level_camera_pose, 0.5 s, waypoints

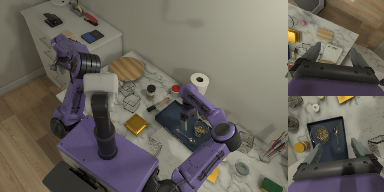R 303 1037 681, 21 96 -21, -72 0 -70, 94. L -350 891 859, 0 100 0, -83 0 55, 94. Base. Camera 1954, 4 77 64, 100 -5 0
R576759420521596479428500430094 L413723465500600500417500555094 B500500500

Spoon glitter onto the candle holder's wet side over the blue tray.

R572772424520596479428499430033 L429728460511599494407512534094
